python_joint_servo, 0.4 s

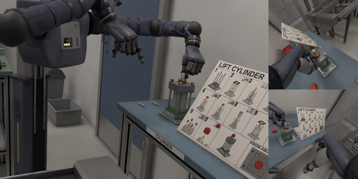R joints 90 48 -67 129 69 -90 85, 468 -108 254, 1 26 -97, 100 -5 0, 72, tips 15 -12 123, 15 106 124, 6 44 74, -10 40 66, -21 39 60. L joints 90 45 -85 85 107 -60 -9, 594 149 167, -16 -14 -98, -66 75 0, 1, tips 15 -35 124, 16 -58 125, 7 -43 73, -10 -40 64, -21 -39 58. Torso joints 680. Base. Camera 985 -1028 427, -45 86 -26, 87 48 9
right.servo_j([1.579, 0.835, -1.175, 2.243, 1.206, -1.567, 1.490])
right.gripper.move(0.072)
right.move_thumb(0.015, -0.012, 0.123)
right.move_index(0.015, 0.106, 0.124)
right.move_middle(0.006, 0.044, 0.074)
right.move_ring(-0.010, 0.040, 0.066)
right.move_little(-0.021, 0.039, 0.060)
left.servo_j([1.563, 0.792, -1.484, 1.484, 1.864, -1.044, -0.160])
left.gripper.move(0.001)
left.move_thumb(0.015, -0.035, 0.124)
left.move_index(0.016, -0.058, 0.125)
left.move_middle(0.007, -0.043, 0.073)
left.move_ring(-0.010, -0.040, 0.064)
left.move_little(-0.021, -0.039, 0.058)
torso.move(0.680)
base.move(0.000, 0.000, 0.000)

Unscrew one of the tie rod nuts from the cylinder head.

right.servo_j([1.579, 0.835, -1.175, 2.245, 1.207, -1.568, 1.492])
right.move_middle(0.006, 0.043, 0.075)
right.move_ring(-0.010, 0.041, 0.066)
right.move_little(-0.021, 0.039, 0.061)
left.servo_j([1.601, 0.838, -1.540, 1.607, 1.691, -0.955, 0.184])
left.gripper.move(0.000)
left.move_thumb(0.017, -0.050, 0.119)
left.move_index(0.019, -0.044, 0.120)
left.move_middle(0.007, -0.043, 0.069)
left.move_ring(-0.010, -0.040, 0.060)
left.move_little(-0.021, -0.040, 0.055)
